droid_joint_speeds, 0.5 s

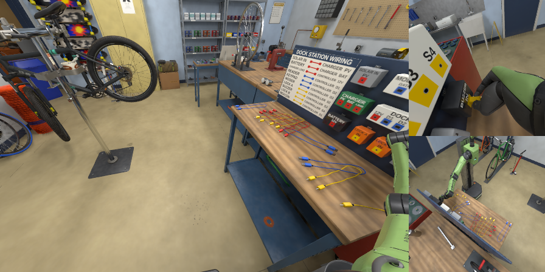R joints 38 67 41 -95 155, 273 -840 99, 10 -74 -67, -97 8 -23, 0, tips 11 39 122, 16 60 125, 7 45 63, -10 43 56. Torso joints 641. Base. Head -8 39. Camera 133 -9 527, 76 -12 -63, -15 -99 0

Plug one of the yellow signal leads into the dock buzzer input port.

[-0.16, 0.01, 0.13, -0.06, -0.04, 0.97, -0.017, -0.072, 0.036, -0.014, 0.079, 0.041, 0.000, 0.000, 0.000, 0.000, 0.000, 0.000, 0.000, 0.000, 0.000, 0.000, 0.00, 0.00]
